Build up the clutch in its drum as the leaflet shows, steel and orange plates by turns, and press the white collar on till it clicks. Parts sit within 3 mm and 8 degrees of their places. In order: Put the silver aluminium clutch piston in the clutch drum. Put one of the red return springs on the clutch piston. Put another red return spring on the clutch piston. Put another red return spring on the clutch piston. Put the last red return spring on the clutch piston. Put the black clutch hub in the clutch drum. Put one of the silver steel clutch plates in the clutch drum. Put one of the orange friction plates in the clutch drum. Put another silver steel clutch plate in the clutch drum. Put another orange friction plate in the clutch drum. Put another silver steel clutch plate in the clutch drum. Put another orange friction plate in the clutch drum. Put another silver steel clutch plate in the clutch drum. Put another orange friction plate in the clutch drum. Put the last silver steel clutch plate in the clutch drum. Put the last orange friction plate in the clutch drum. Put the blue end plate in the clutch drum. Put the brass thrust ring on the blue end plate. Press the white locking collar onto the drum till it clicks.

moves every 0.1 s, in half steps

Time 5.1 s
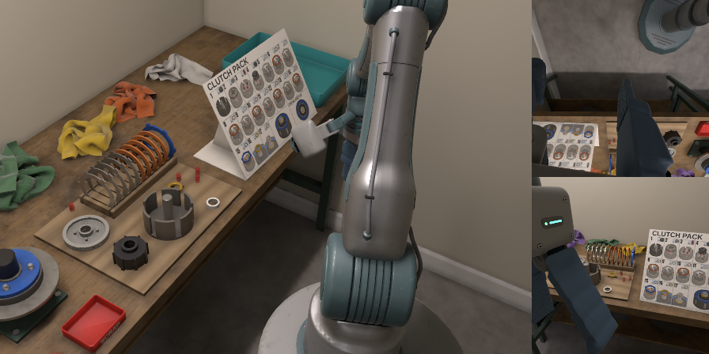C541 R557715497500600500427500432090e549577435

R500498497
B502497500
B507490500
B514480500
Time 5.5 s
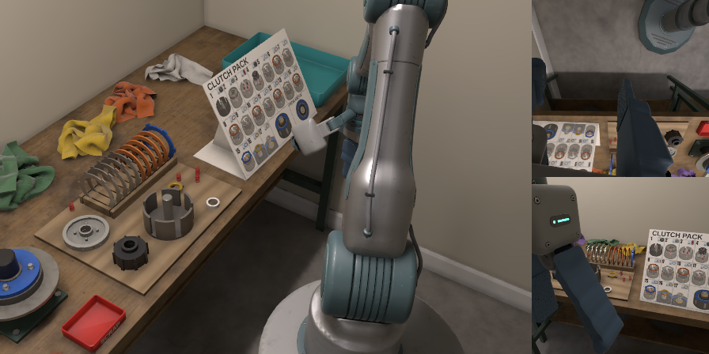C541 R557715500500600500427500432090e549578438

B521471500
B526463501
B531456501
B534451501
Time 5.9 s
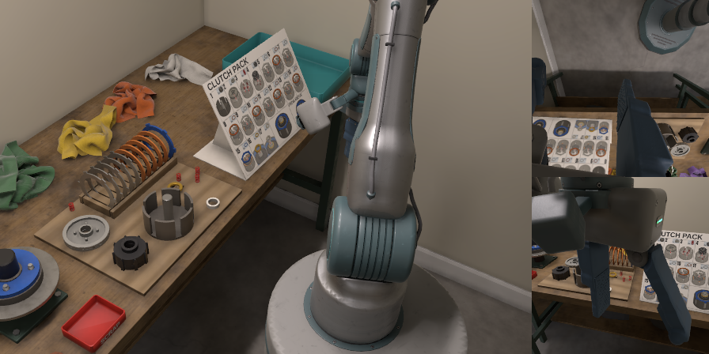C541 R561715521500600500427500432090e553578456

B536448500
B537446500
B537447501
B535451501
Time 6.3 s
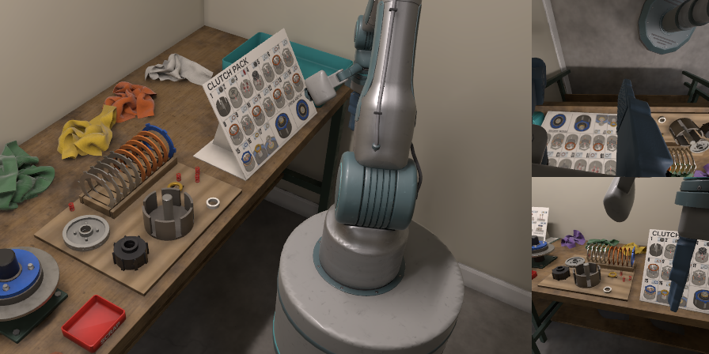C541 R566715545500600500427500432090e558578484

B531456500
B527462500
B521470500
B515479500
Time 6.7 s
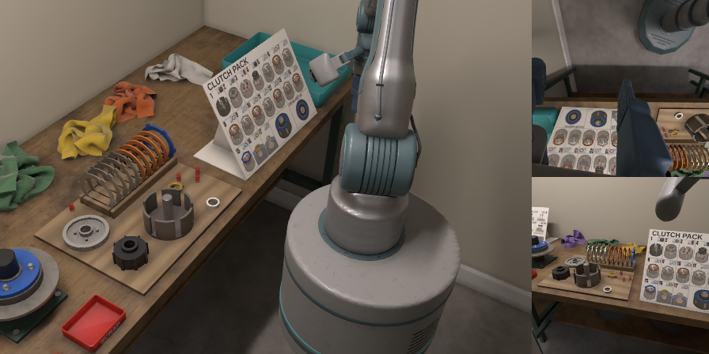C541 R570715566500600500427500432090e562577503

B508488500
hold
hold
hold
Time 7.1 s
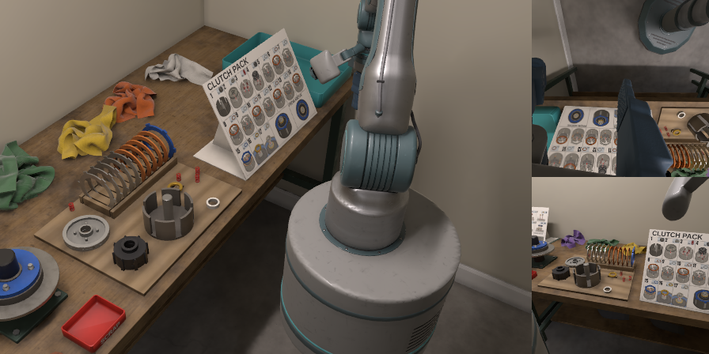C541 R571715568500600500427500432090e563577507

hold
hold
hold
hold
E502501
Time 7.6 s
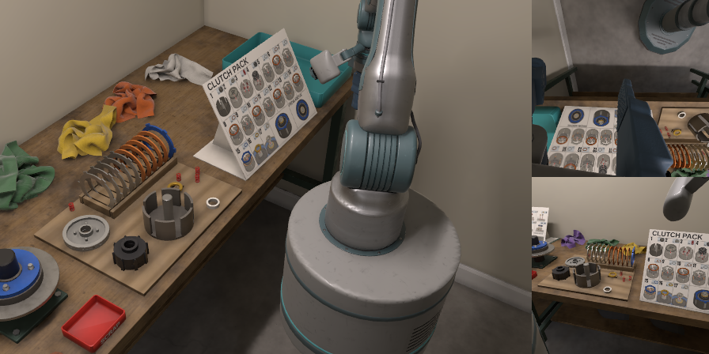C541 R571715569500600500427500432090e563577507

E518511
E547528
E581549
E608565
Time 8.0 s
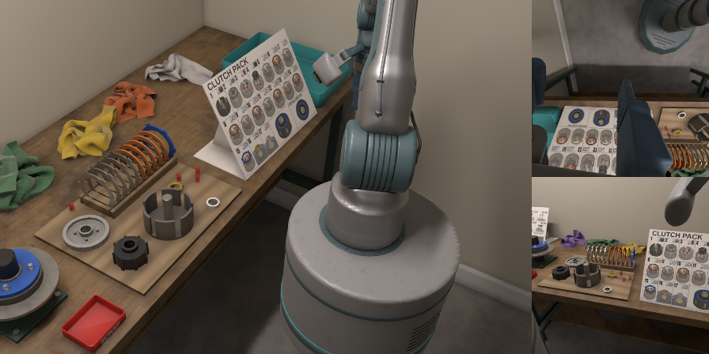C541 R571715569500600500427500432090e563577507

E620573
E616571
E594558
E560537
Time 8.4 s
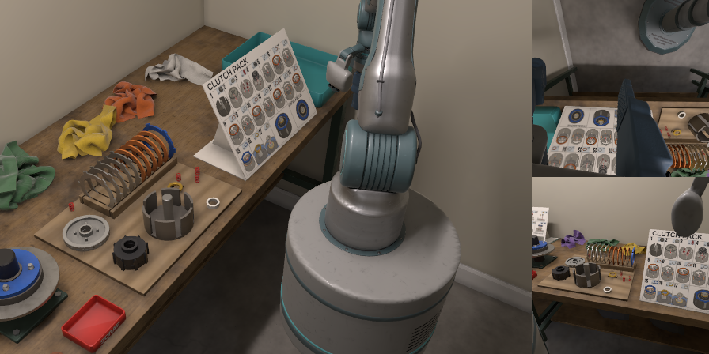C541 R571715569500600500427500432090e563577507

hold
hold
hold
hold
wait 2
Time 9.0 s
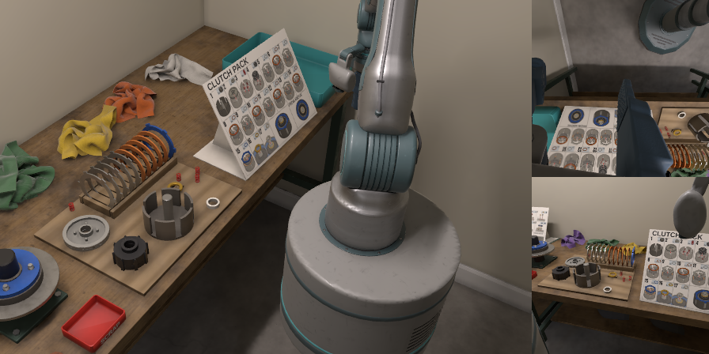C541 R571715569500600500427500432090e563577507

R481498491500500500460
R463498484500498500460
R446496476500498500460
R430496469500496500465
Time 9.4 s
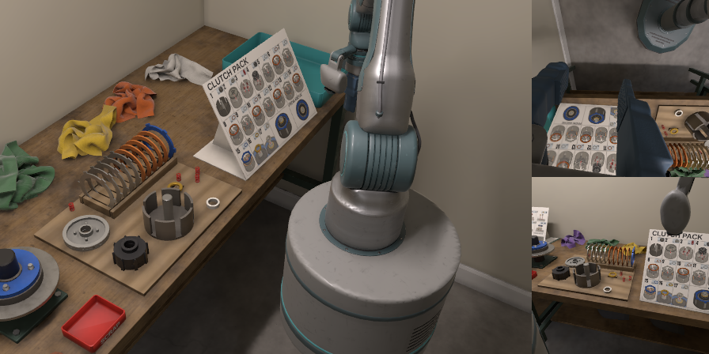C541 R564715566500600500428500431056e560576506

R409498462
R392498455499496501500
R384496452500494503500
R384498451500494503500
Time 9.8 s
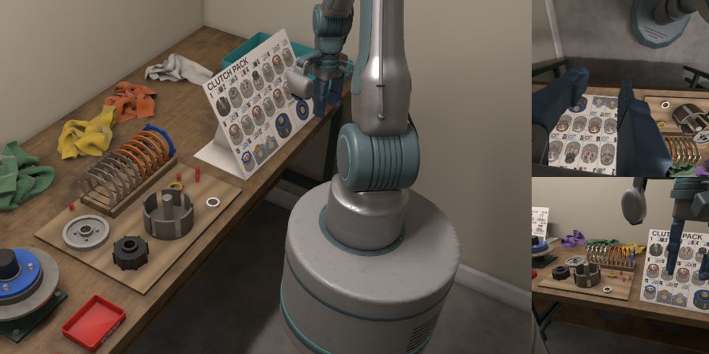C541 R545715559500600500430500429046e550574501

R384498451
R381498452499496501500
R380498451500494503500
R382498451498494504500
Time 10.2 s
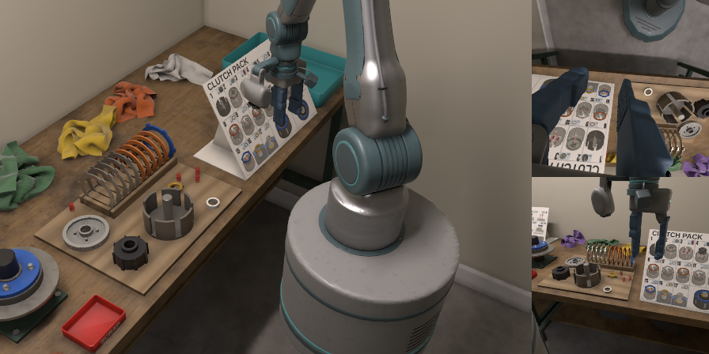C541 R516715548500600500433500426046e538573496

R382496449498494504500
R383496451
R382498451500496503500
R381498452498494501500
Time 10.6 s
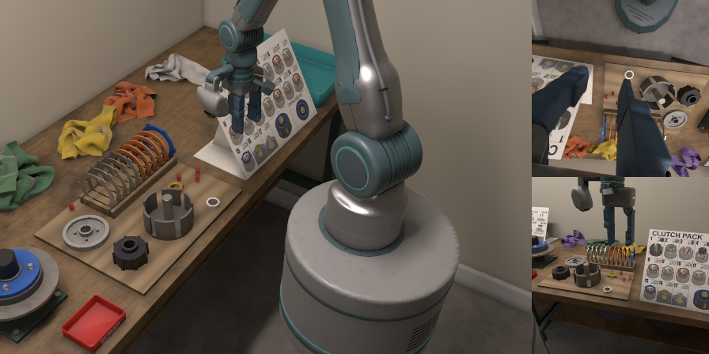C541 R490715538500600500435500424046e527575492

R382498452497494503500
R381498452498494504500
R383498452498494504500
R382496452
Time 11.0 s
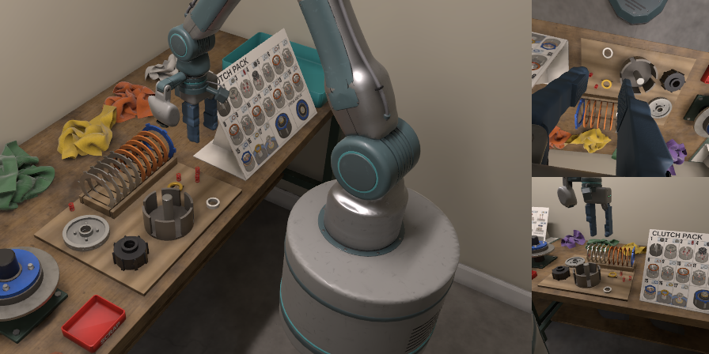C541 R465715528499600499439499421046e514579488

R382496454500496503500
R382496453500494503500
R382498455498494504500
R383498454497494502500
